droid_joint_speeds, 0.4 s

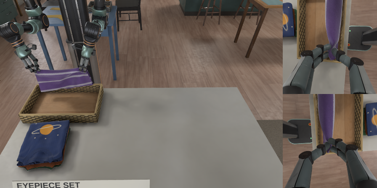R joints -10 -8 119 13 -102 0, 384 -133 219, 12 34 -93, 99 1 13, 0, tips 0 -8 145, 12 4 147, -12 8 146. L joints -10 -8 119 13 -101 1, 382 132 219, 13 -34 -93, -99 -1 -14, 2, tips 0 13 145, 12 -5 147, -12 -7 148. Torso joints 932. Base. Camera 1349 452 872, -75 1 -66, 1 100 0

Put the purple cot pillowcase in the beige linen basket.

[0.01, 0.03, -0.25, 0.00, 0.16, -0.02, 1.00, 0.000, 0.000, 0.000, 0.000, 0.000, 0.000, 0.000, 0.000, 0.000, 0.00, 0.01, -0.24, -0.02, 0.16, -0.02, 1.00, 0.000, 0.000, 0.000, 0.000, 0.000, 0.000, 0.000, 0.000, 0.000, 0.000, 0.000, 0.000, 0.000]
